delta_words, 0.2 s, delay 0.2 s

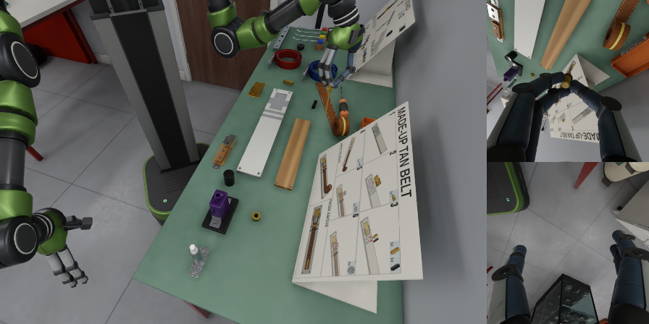R -405 601 200, 0 100 0, 33 0 -94, 126, tips 0 -75 146, 12 74 147, -12 74 147. L 252 417 612, -14 90 -41, 98 19 10, 0, tips 0 10 145, 12 -13 147, -12 -2 145. Base. Camera 1507, -1 79 61, 100 1 0

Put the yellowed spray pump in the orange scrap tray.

R right 1 tipaway 0 L right 118 down 23 near 2 tipnear 5 ccw 6 tipleft 1 close 1t500497499i500505498m500500500 B500500500
